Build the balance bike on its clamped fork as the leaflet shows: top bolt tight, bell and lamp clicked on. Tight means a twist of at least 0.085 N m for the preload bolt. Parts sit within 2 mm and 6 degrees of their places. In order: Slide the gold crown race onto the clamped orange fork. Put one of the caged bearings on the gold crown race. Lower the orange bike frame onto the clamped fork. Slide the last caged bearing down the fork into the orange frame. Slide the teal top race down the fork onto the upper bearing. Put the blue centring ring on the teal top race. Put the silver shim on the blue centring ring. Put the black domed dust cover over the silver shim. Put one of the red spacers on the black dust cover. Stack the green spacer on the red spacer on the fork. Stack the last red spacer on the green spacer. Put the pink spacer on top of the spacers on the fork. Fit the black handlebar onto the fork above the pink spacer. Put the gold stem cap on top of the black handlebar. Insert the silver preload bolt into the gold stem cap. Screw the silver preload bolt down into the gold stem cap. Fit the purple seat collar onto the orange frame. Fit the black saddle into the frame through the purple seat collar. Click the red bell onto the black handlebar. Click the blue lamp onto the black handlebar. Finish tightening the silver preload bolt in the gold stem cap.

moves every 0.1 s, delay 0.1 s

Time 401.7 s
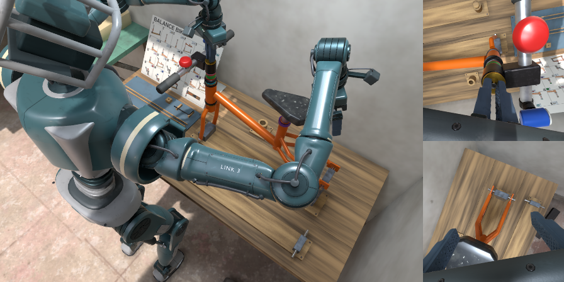C555 R578654383531595498495500400110e536630319 L497662450500600500452500588008e424618469

L500500500500501500512
hold
hold
hold
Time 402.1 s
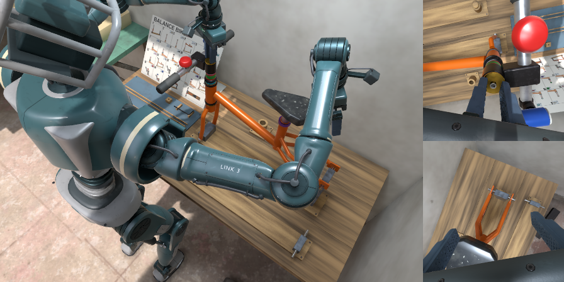C555 R578654383531595498495500400110e536630319 L497662450500600500453500588020e424618469

L500498500500500500536
L500485500
L500473502500499500500
L499475511501494500500
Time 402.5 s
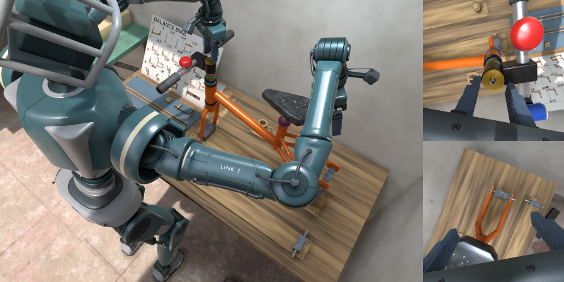C555 R578654383531595498495500400110e536630319 L497657450500600500453500588042e424617468

L499485522501488499500e495490500
L498495530501485498500e492494505
L498500534501483498500
L498502532502483499500
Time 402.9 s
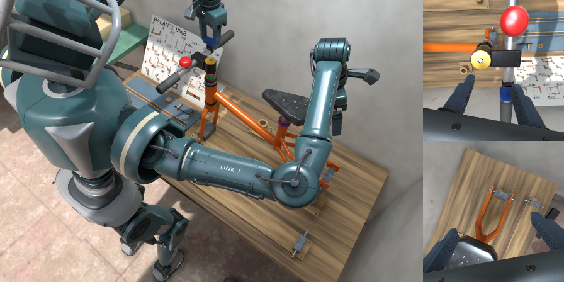C555 R578654383531595498495500400110e536630319 L496652460502600502438500578056e422612468

L499504527502484499500
L499512518501490499500
L499520510501496499500
L500523504
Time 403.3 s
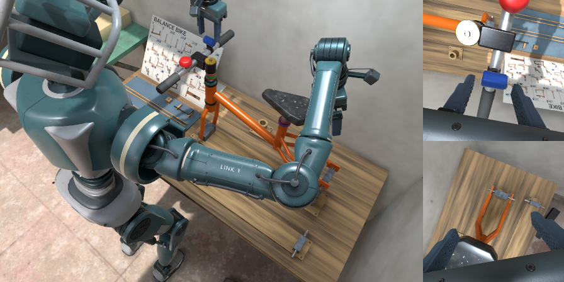C555 R578654383531595498495500400110e536630319 L496654470503600504424500565056e420614471

L500520501
L500512500
hold
hold
